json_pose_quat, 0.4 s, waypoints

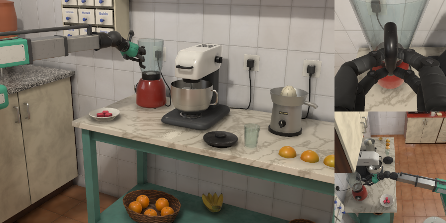R 256 953 285, 0 88 -48, 100 1 2, 1, tips 19 -8 145, 18 9 145, -18 12 145, -18 -11 145. Camera 1345 -744 658, -46 83 -31, 88 48 0
{"arm": {"position": [0.256, 0.953, 0.285], "rotation": [0.356, -0.602, -0.614, -0.366], "gripper": 0.001, "thumb": [0.019, -0.008, 0.145], "index": [0.018, 0.009, 0.145], "middle": [-0.018, 0.012, 0.145], "ring": [-0.018, -0.011, 0.145]}}

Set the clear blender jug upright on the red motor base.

{"arm": {"position": [0.256, 0.953, 0.288], "rotation": [0.357, -0.601, -0.614, -0.366], "gripper": 0.006, "thumb": [0.019, -0.011, 0.145], "index": [0.018, 0.012, 0.146], "middle": [-0.018, 0.015, 0.145], "ring": [-0.018, -0.014, 0.145]}}
